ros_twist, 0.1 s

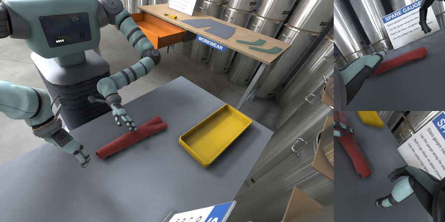R 590 -217 75, -10 -2 -99, 96 26 -10, 63, tips 13 1 104, 18 77 105, 3 77 105. L 537 -39 6, 45 -36 -82, -89 -21 -40, 25, tips 47 -87 63, 23 -120 81, 3 -128 86. Base. Camera 928 -228 550, -45 55 -70, 69 72 12

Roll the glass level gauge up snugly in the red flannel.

right_twist: {linear: {x: 0.000, y: 0.000, z: 0.000}, angular: {x: 0.00, y: 0.00, z: 0.00}}
right_gripper: {position: 0.064}
right_thumb: {thumb_x: 0.000, thumb_y: 0.000, thumb_z: 0.000}
right_index: {index_x: 0.000, index_y: 0.000, index_z: 0.000}
right_middle: {middle_x: 0.000, middle_y: 0.000, middle_z: 0.000}
left_twist: {linear: {x: 0.000, y: 0.000, z: 0.000}, angular: {x: 0.00, y: 0.00, z: 0.00}}
left_gripper: {position: 0.024}
left_thumb: {thumb_x: 0.000, thumb_y: 0.000, thumb_z: 0.000}
left_index: {index_x: 0.000, index_y: 0.000, index_z: 0.000}
left_middle: {middle_x: 0.000, middle_y: 0.000, middle_z: 0.000}
cmd_vel: {linear: {x: 0.000, y: 0.000}, angular: {z: 0.00}}
